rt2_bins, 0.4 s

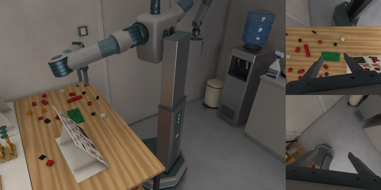R -42 -538 326, 0 0 -100, -95 -31 0, 128. L 429 344 289, 0 0 -100, -96 29 0, 88. Base. Camera -672 1251 1030, 46 -71 -53, -84 -55 0

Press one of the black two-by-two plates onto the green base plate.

0 128 128 128 128 128 128 0 120 124 56 129 128 220 149 128 128 128
